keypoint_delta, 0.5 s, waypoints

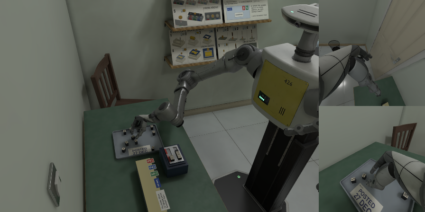R -131 860 881, -44 82 -38, -64 1 77, 12, tips 15 31 134, 16 71 136, 6 47 80, -11 44 71. L 292 356 302, -75 66 3, -20 -27 94, 104, tips 9 10 133, 25 -112 135, 6 -113 135, -11 -113 131. Base. Camera 939, 0 61 80, 100 0 0

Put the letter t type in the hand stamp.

R489528507483495505487494508t500500500i500500500m501500500r500500501 L500500499501501500501500500 B500501500
